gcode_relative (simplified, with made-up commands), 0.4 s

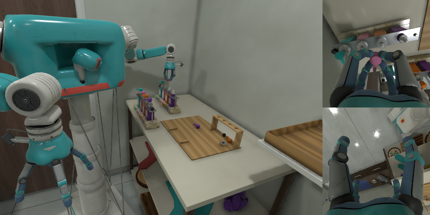R 485 -202 215, 0 0 -100, 0 100 0, 126, tips 0 -73 123, 72 0 123, 0 72 123, -72 0 123. L -57 669 223, 0 0 -100, 97 23 0, 19, tips 0 14 122, 16 0 123, 0 -18 122, -16 0 122. Base. Camera 867 -232 542, -68 62 -40, 66 75 4

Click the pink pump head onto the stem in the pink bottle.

T1 G91 G1 X-0.4 Y0.0 Z0.2
T2 G91 G1 X-43.2 Y12.2 Z-23.2 A0.0 B0.0 C15.0 S3.9
T2 M100 (index) -0.8 -1.0 -1.1
T2 M100 (middle) 1.0 1.2 -0.9
T2 M100 (ring) 1.1 -1.0 -0.5
